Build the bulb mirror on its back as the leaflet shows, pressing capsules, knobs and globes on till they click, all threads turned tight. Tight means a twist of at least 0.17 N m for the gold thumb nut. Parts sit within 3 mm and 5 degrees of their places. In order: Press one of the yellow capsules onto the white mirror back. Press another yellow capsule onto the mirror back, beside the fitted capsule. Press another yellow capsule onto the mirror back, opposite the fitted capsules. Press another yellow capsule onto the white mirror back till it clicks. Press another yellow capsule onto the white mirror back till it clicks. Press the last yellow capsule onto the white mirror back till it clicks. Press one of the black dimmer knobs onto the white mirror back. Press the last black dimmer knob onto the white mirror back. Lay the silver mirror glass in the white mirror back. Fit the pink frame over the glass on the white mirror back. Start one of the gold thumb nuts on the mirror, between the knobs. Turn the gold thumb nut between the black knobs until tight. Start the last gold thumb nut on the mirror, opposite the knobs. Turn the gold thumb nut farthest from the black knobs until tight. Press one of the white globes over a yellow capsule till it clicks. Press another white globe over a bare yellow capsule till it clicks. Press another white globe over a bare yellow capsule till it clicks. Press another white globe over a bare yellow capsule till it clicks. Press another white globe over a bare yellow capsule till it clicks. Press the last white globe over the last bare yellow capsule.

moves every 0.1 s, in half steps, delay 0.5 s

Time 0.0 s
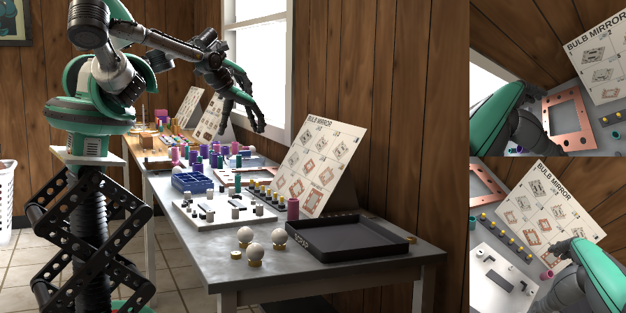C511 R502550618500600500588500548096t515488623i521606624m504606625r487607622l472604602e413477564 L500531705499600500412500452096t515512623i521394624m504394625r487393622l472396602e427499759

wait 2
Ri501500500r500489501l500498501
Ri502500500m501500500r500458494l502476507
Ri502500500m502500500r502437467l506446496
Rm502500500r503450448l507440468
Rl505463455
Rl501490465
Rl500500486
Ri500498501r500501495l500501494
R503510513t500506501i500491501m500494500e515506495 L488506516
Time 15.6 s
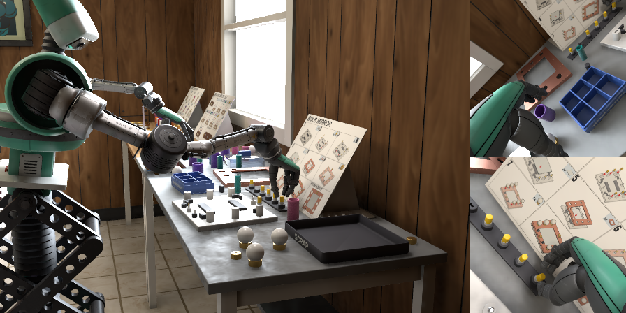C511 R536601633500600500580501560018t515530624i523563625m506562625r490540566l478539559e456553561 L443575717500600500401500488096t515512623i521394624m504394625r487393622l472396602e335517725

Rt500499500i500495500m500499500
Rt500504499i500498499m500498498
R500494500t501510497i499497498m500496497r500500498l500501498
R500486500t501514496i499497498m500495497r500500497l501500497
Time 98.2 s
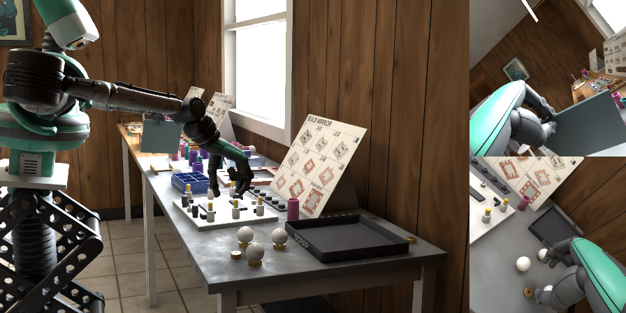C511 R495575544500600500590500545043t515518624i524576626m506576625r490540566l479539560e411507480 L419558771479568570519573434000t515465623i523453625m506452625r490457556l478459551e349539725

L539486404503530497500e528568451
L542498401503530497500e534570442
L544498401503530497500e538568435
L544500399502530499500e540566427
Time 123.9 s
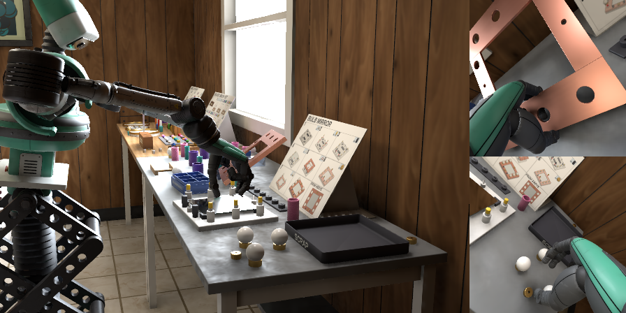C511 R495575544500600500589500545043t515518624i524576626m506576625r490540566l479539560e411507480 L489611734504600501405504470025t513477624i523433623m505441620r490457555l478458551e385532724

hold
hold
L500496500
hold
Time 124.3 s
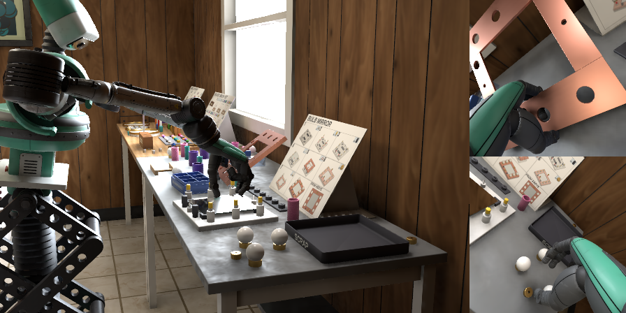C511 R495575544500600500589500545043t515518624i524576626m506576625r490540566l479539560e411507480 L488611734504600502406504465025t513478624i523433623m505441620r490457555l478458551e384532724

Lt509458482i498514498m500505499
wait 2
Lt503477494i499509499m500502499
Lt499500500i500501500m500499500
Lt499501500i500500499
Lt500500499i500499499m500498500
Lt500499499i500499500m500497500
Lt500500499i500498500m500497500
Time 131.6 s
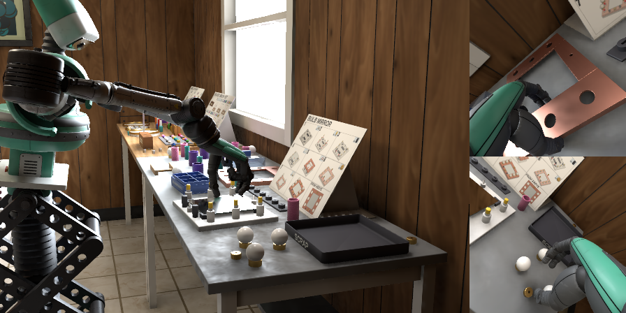C511 R495575544500600500589500545043t515518624i524576626m506576625r490540566l479539560e411507480 L491610733505600501403505475059t515490624i524416625m506416625r490460563l479461557e386532723

Lt501485499i499508500m500508499l500499498
Lt501487499i500507500r499499498
Lt501481498i500510499m500511498l500499499
Lt502470495i499515498m499515497r499498499
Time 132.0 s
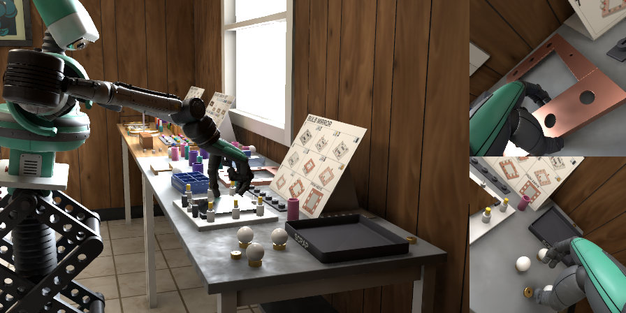C511 R495575544500600500589500545043t515518624i524576626m506576625r490540566l479539560e411507480 L491610733504600501403505475059t515491625i524416625m506416625r491460559l479460554e386532723

Lt502464493i498519498m499518496
Li499518498
Lt502466493i499517498r500499499
L500498500t502468494i499516498m500516496
L500494500t502470495i499515499m500515497l500500499
L500488500t502473496i499514499m500514497
L500478500t501475497i499512499m500513498
L498468500t501477497m500512498
L498458500t501478498i499511499
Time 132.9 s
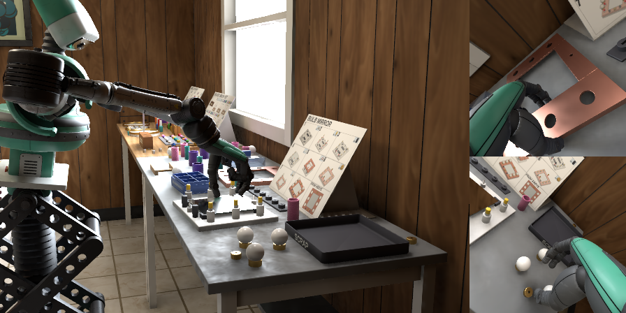C511 R495575544500600500589500545043t515518624i524576626m506576625r490540566l479539560e411507480 L491610733505600501403505475059t515491624i524417625m506417625r490457556l478458551e386532723

L500454500
L500458500t502474496i499513499m500513497
L500468500t502469494i499515498m499515496
L500482500t502467494i499516498m499516496
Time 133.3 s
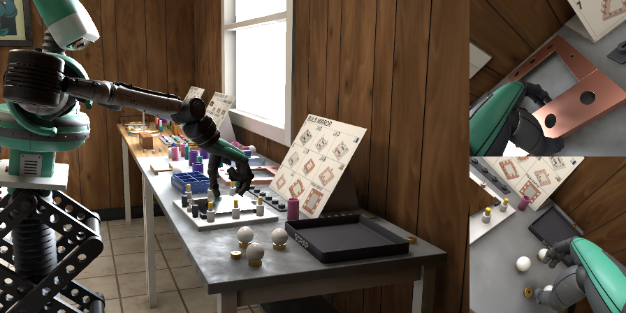C511 R495575544500600500589500545043t515518624i524576626m506576625r490540566l479539560e411507480 L491607733504600501403504475059t515491625i524417626m506416626r490457556l478458551e385531724

hold
Lt502469495
Lt502471495i499515498m500515496
L499496498t502474496i499513498m500513497
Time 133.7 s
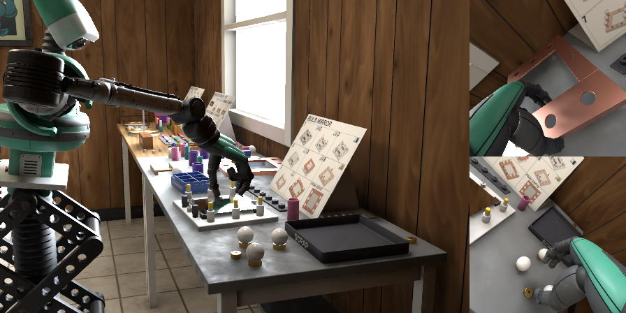C511 R495575544500600500589500545043t515518624i524576626m506576625r490540566l479539560e411507480 L491599733504600501403504475059t515491624i524417626m506417626r490457556l478458551e384528725

L501488488500490498500t502475497i499512499
L501478478501480496500t501476497m500512498e500488502
L501470467501470496500t501477497i499511499e504486501
L501468461500466498500m500511497
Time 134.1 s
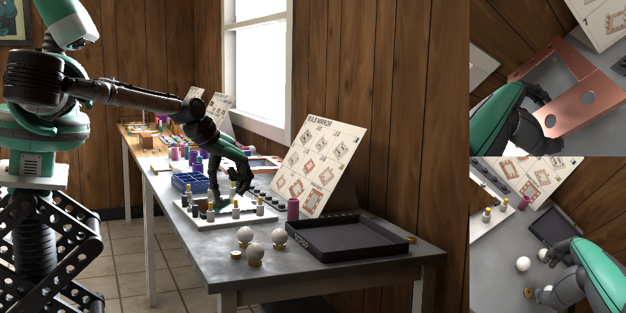C511 R495575544500600500589500545043t515518624i524576626m506576625r490540566l479539560e411507480 L491598733504600501403504475059t515491624i524417625m506417626r490457556l478458551e383528725

L501466459500464498500t502475497i499512499m500512497
L503464460500464498500t502474497i499513499m500513497
L503464460500464498500t502473496i499514499m499514497
L501466459500462500500t501472496
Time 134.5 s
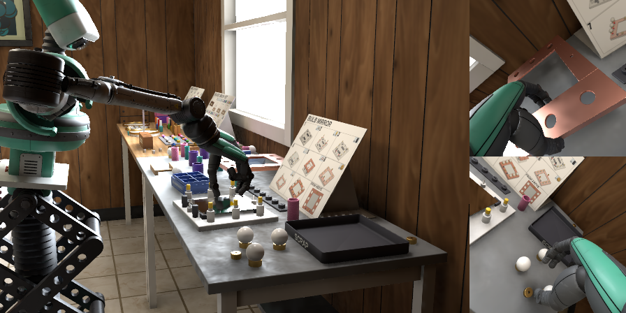C511 R495575544500600500589500545043t515518624i524576626m506576625r490540566l479539560e411507480 L491594729505600502407505463059t515491624i524417625m506417626r490457556l478458551e383526725

L502468457500462500500
L502470457500464498500t502471496m500514497
L502476455500464498500e542490479
L503480453500464500500
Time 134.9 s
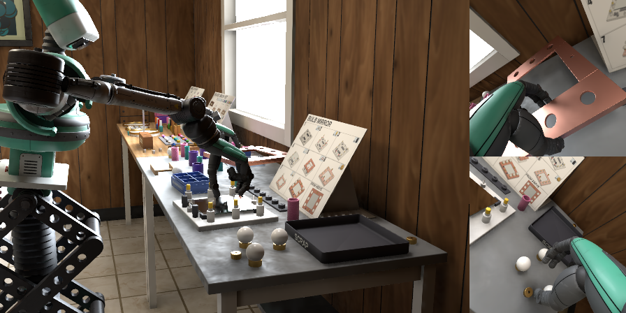C511 R495575544500600500589500545043t515518624i524576626m506576625r490540566l479539560e411507480 L492587721505600503421506439059t516491624i524417625m506417626r490457556l478458551e387525724

L503484451500464500500
L503490451500464500500
L502494449502464500500
L502498447502462500500
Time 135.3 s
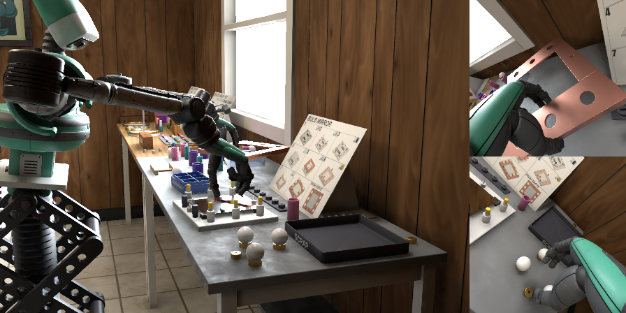C511 R495575544500600500589500545043t515518624i524576626m506576625r490540566l479539560e411507480 L492581712505600504441506420059t516491624i524417626m506417626r490457556l478458551e395524720

L504498448500462500500
L504500448500464500500
L504500448502464500500e547502447
L504498448502464500500e546500445
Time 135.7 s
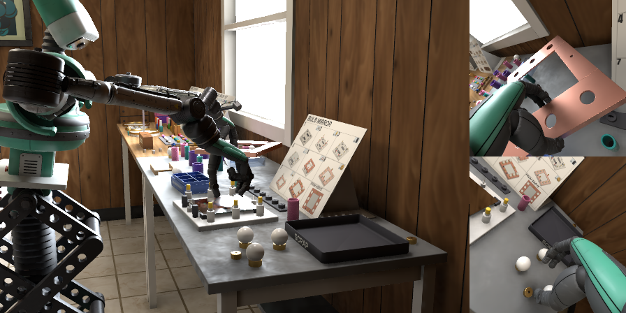C511 R495575544500600500589500545043t515518624i524576626m506576625r490540566l479539560e411507480 L493579701504600505465506407059t516491624i524417626m506417626r490457556l478458551e405524714

L504496448502464499500e544496443
L502498447502464500500e540492442
L502498449502464500500e539488437
L502498449502466500500e535490436
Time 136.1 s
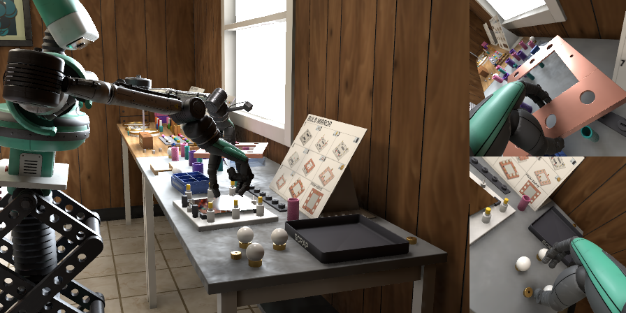C511 R495575544500600500589500545043t515518624i524576626m506576625r490540566l479539560e411507480 L494579690503600506492506400059t516491624i524417626m506417626r490457556l478458551e416526703

L502496457502472500500e530486443
L501498469502478500500e521484456
L502496484e512488474
L501496494500496500500
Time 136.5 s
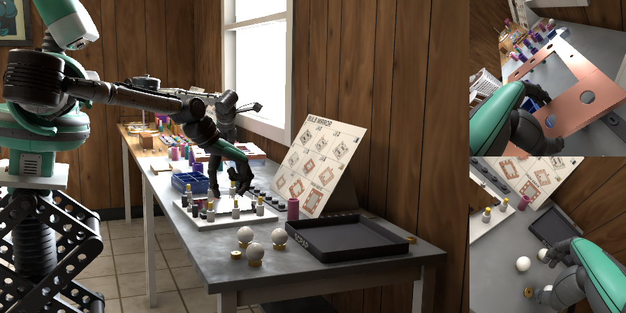C511 R495575544500600500589500545043t515518624i524576626m506576625r490540566l479539560e411507480 L495579679501600507519506402059t516491624i524417626m506417626r490457556l478458551e425525691

Lt500471495i499515498
L498498501502500500500
hold
hold
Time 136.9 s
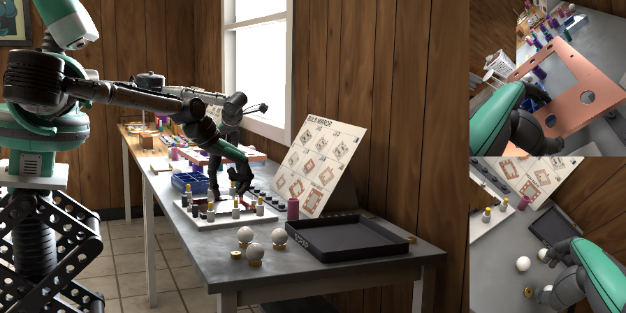C511 R495575544500600500589500545043t515518624i524576626m506576625r490540566l479539560e411507480 L495579672501600508535507407059t516491624i524417626m506417626r490457556l478458551e429522682

Lt502472496i499514498 B499496500
Lt502473497i499513499 B497489500
L499498496t502474497m500513497 B495482500
L500496492t502475497i499512499 B494476500
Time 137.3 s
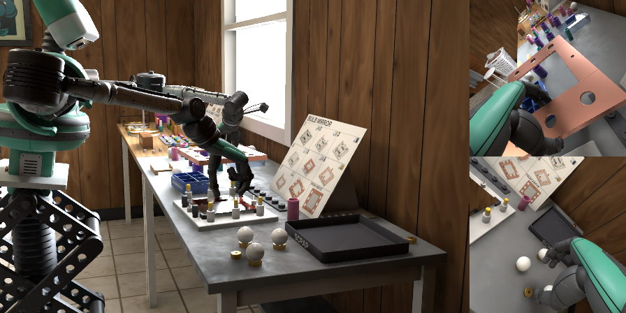C511 R495575544500600500589500545043t515518624i524576626m506576625r490540566l479539560e411507480 L495579672501600508536507407059t515491624i524417625m506417626r490457556l478458551e429522682

Lt502476497m500512497 B493469500
Lt503472496i499513498m500514497 B491463501
Lt503471496i499514499 B490458501
Lt502470495i499514498m499515496 B489455500
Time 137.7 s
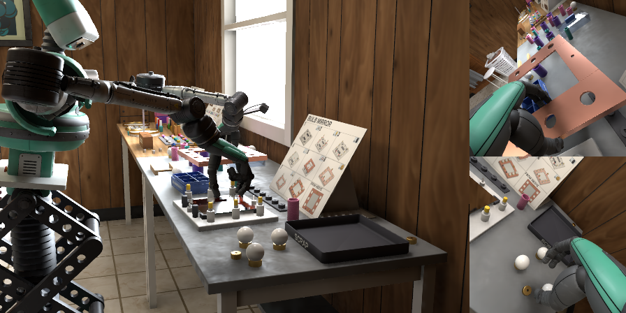C511 R495575541500600500589500545043t515518624i524576626m506576625r490540566l479539560e411507476 L495579668501600507536507407059t515491624i524417626m506417626r490457556l478458551e429522678

B488452500
B487450501
Lt502471496m500514497 B487450501
B488451500
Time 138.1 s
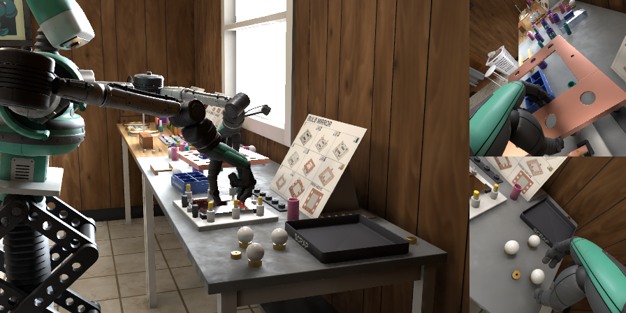C511 R496575525500600500589500545043t515518624i524576626m506576625r490540566l479539560e412507460 L496579652501600507536507407059t516491624i524417625m507417625r490457556l478458551e430522662

L498498500501500502500t501473496i499513499m500513497 B489452500
B489455501
B490459501
B491464500
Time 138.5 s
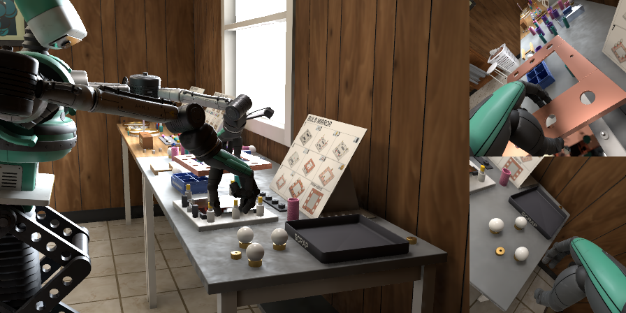C511 R497575503500600500589500545043t515518624i524576626m506576625r490540566l479539560e413507438 L497579630501600508536507407059t516491624i524417625m506417625r490457556l478458551e431522640

L499498504 B492470500
B494477500
B496484500
B498491500
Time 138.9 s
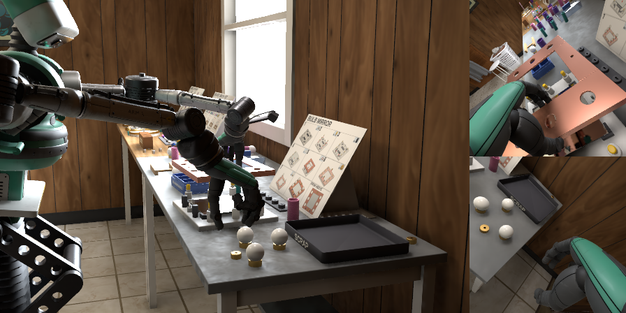C511 R498576483500600500589500545043t515518624i524576626m506576625r490540566l479539560e414507419 L498579610500600508536508407059t516491624i524417625m506417625r490457556l478458551e432522620

hold
hold
hold
hold
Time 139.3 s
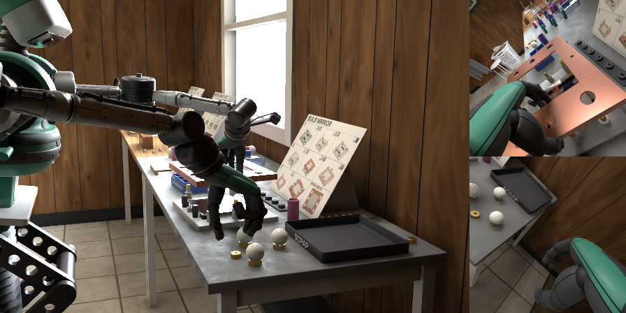C511 R499576472500600500589500545043t515518624i524576626m506576625r490540566l479539560e415507408 L498579600500600508536508407059t516491624i524417625m506417625r490457556l478458551e432522609

hold
L498498500
L496498499
hold
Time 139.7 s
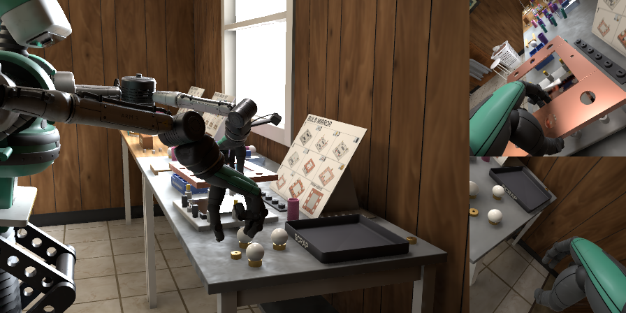C511 R499575472500600500589500545043t515518624i524576626m506576625r490540566l479539560e415507407 L498579600500600508536507407059t516491624i524417625m506417625r490457556l478458551e432522608

hold
L498498500
hold
L500502500
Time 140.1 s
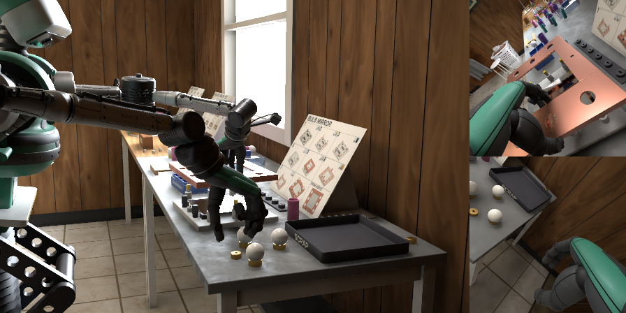C511 R499575472500600500589500545043t515518624i524576626m506576625r490540566l479539560e415507407 L498579599500600508536507407059t516491624i524417625m506417625r490457556l478458551e432522609

L502518500501500502500
L504536501503500503500
L504546499
L504546501
L502540500502502499500
L498534500e501510494
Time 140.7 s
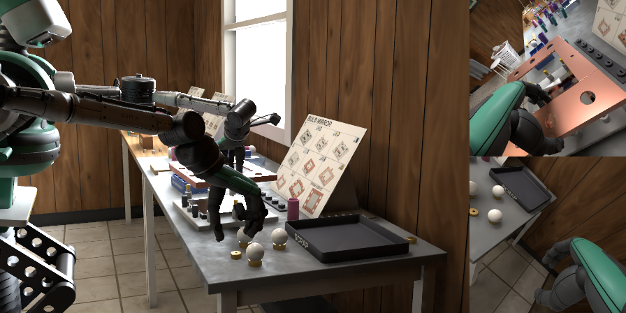C511 R499575472500600500589500545043t515518624i524576626m506576625r490540566l479539560e415507407 L498580599500600508536507407059t516491624i524417625m506417625r490457556l478458551e432523608

L498528500
L500524500
L500514500
hold
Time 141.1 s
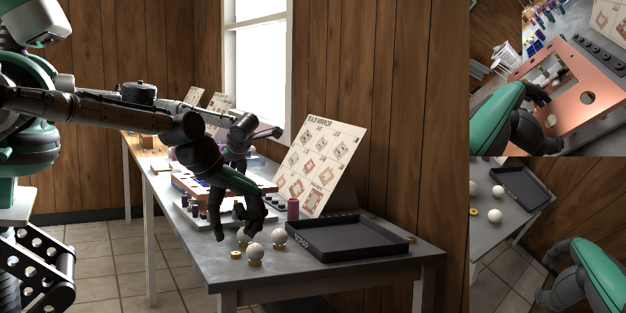C511 R499576472500600500589500545043t515518624i524576626m506576625r490540566l479539560e415507407 L499590599498600509536509407059t515491624i524417625m506417625r490457556l478458551e433528605

hold
hold
hold
L500506500501498502500
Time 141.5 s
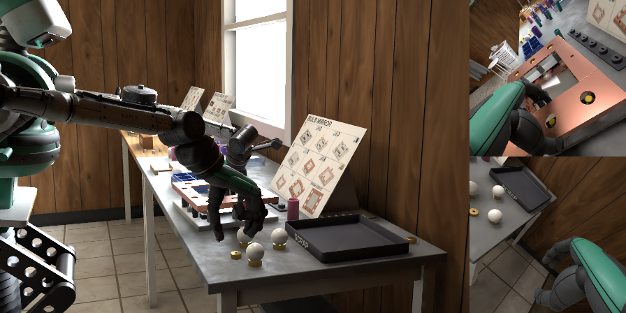C511 R499575472500600500589500545043t515518624i524576626m506576625r490540566l479539560e415507407 L499596599499600509535509407059t515491624i524417625m506417625r490457556l478458551e433530604

L500514500
L499520498
L500522500
L500522500
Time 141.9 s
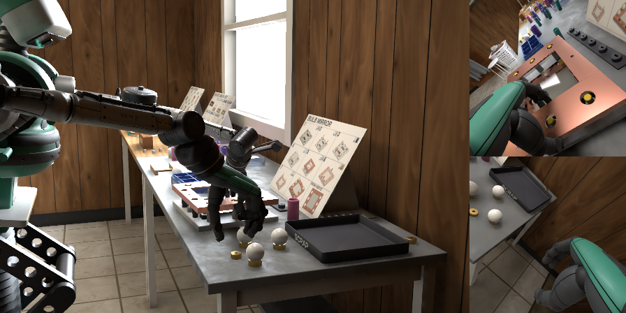C511 R499575472500600500589500545043t515518624i524576626m506576625r490540566l479539560e415507407 L499596599499600509535509407059t515491624i524417625m506417625r490457556l478458551e433530604

L498520500
L498510500
hold
hold
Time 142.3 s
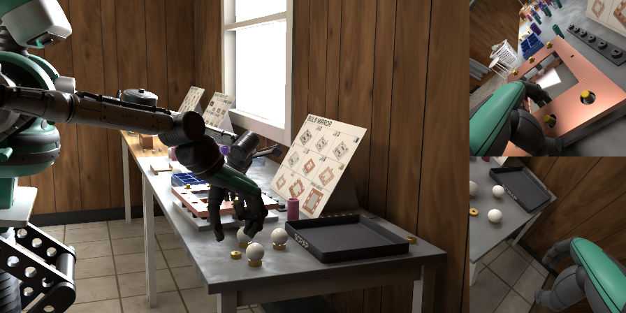C511 R499575472500600500589500545043t515518624i524576626m506576625r490540566l479539560e415507407 L499601599498600509536509407059t515491624i524417625m506417625r490457556l478458551e433532602

L500498500
hold
hold
L498498500500500500500t501480498i499510499m500510498
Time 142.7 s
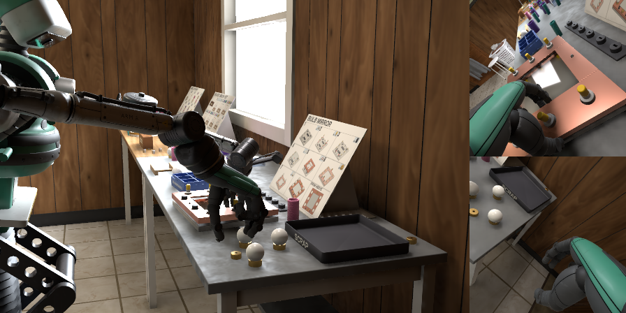C511 R499575472500600500589500545043t515518624i524576626m506576625r490540566l479539560e415507407 L499604599498600509536509407059t515491624i524417625m506417625r490457556l478458551e433534601

Lt500493500i500503500m500503500
Lt500501500i500499500m500499500
Lt500501500m500499500
Lt500501500i500498500m500498500
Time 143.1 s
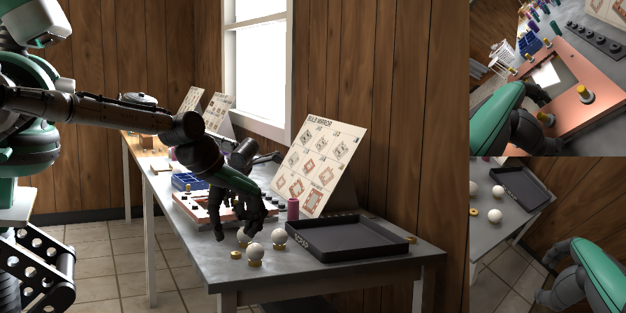C511 R499575472500600500589500545043t515518624i524576626m506576625r490540566l479539560e415507407 L499604599498600509536509407059t515491624i524417625m506417625r490457556l478458551e433534601

Lt500501500i500498500m500498500
L500500500t500505500i500495500m500495500r500501502l500501501
Lt500503500r500503503
Lr500502506l500501504
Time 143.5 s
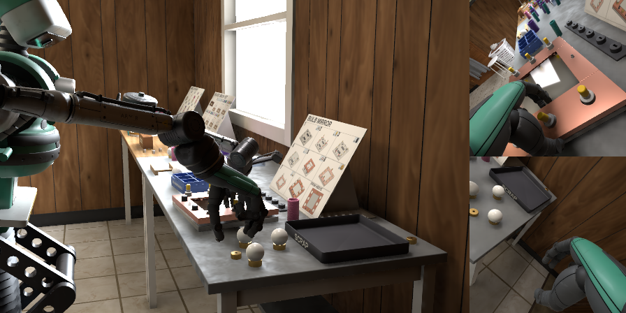C511 R499575472500600500589500545043t515518624i524576626m506576625r490540566l479539560e415507407 L499604599498600509536509407063t515494624i524415625m506415626r490457556l478458551e433534601

Lt500499500r500501504
Lr500500503l501501506
Lr500500502l501500503
Lr500500502l500500503
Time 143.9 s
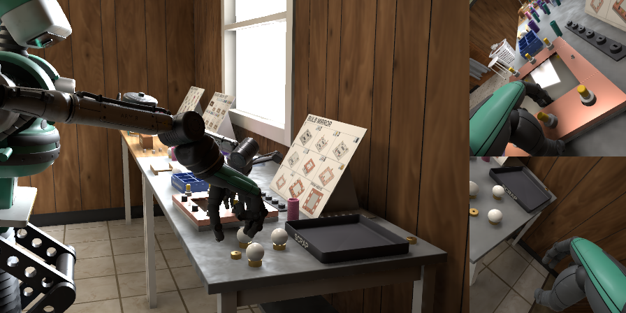C511 R499575472500600500589500545043t515518624i524576626m506576625r490540566l479539560e415507407 L499604599498600509536509407071t515497624i524411625m506411625r490460558l478459552e433534601

Lr500500502l500500502
L500498500r500500502
L500494500r500500502
L500488500r500500502
